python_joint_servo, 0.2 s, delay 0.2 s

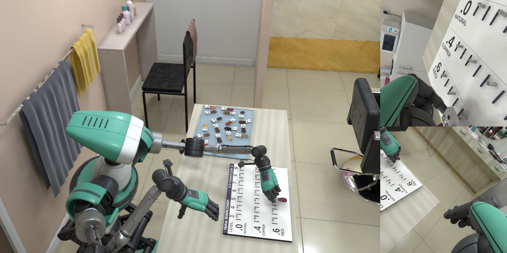R joints 123 55 -62 100 -86 97 -155, 502 -206 1171, 1 1 -100, 92 38 1, 96, tips 15 -12 123, 21 106 124, 4 106 125, -13 107 122, -28 104 102. L joints 80 26 -36 56 74 -71 -82, 745 201 892, 50 6 -87, -12 99 0, 11, tips 15 -29 125, 15 -66 126, 7 -44 65, -10 -42 58, -22 -41 52. Torso joints 161. Base. Camera 735 -1010 2191, -24 76 -61, 96 28 -2
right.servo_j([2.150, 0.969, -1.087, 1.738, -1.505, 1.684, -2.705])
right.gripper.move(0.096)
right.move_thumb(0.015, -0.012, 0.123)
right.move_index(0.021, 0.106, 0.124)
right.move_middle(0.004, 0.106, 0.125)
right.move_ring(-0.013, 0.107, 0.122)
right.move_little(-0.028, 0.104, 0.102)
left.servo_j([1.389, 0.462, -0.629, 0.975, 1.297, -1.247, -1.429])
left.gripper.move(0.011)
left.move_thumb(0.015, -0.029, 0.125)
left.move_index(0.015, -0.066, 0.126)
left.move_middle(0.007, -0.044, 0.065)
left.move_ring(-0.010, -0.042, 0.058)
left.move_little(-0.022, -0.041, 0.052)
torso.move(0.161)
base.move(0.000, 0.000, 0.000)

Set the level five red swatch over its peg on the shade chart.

left.servo_j([1.374, 0.467, -0.634, 0.988, 1.283, -1.222, -1.453])
left.gripper.move(0.000)
left.move_thumb(0.015, -0.035, 0.123)
left.move_index(0.015, -0.060, 0.124)
left.move_middle(0.007, -0.045, 0.065)
left.move_ring(-0.010, -0.043, 0.058)
